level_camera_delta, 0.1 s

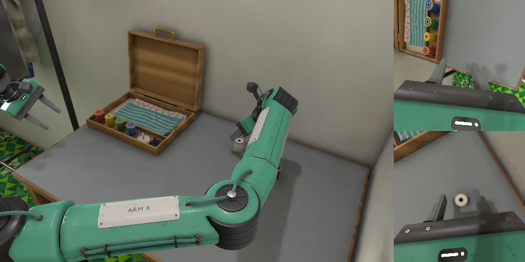R 140 602 774, -39 81 44, 75 0 66, 55. L -445 534 760, 44 86 27, -45 47 -76, 51. Base. Camera 676, 0 61 79, 100 0 0

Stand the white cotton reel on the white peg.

R500505500 L500500500 B500500500
